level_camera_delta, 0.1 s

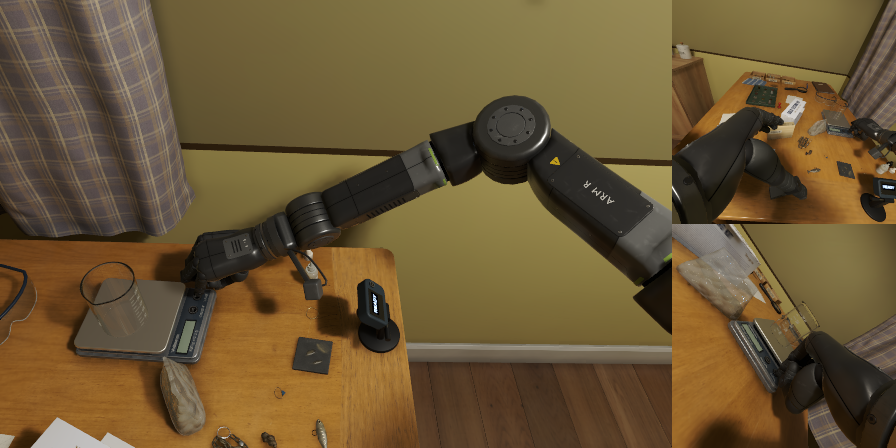R -182 642 447, -51 86 6, -79 -45 -42, 0, tips 21 44 80, 17 48 125, 6 44 75, -10 40 66, -22 38 60. L 107 442 93, -32 68 65, 93 10 35, 96, tips 15 12 123, 21 -106 124, 4 -106 125, -13 -107 122, -28 -104 102. Camera 670, 4 73 69, 100 -6 0

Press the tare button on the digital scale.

R505464499t500500500i499501501m500500501r500500500l500500500 L500500500500500500500
